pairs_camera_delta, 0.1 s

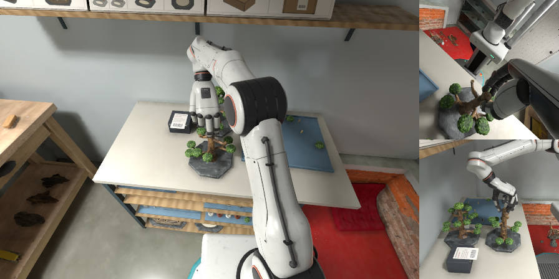R 7 -47 779, 1 66 75, 10 75 -65, 23, tips 22 44 177, 34 89 178, 9 88 178, -15 61 80, -31 60 72. Base. Camera 786, 0 -65 -76

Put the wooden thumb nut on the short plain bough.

position x=-1 y=+1 z=+0 rotation rx=+0.0 ry=-16.5 rz=-20.1 grip=+9 thumb thumb_x=+0 thumb_y=-4 thumb_z=+0 index index_x=+0 index_y=+5 index_z=+0 middle middle_x=+0 middle_y=+7 middle_z=-1 ring ring_x=+1 ring_y=-5 ring_z=+5 little little_x=+0 little_y=-2 little_z=+4
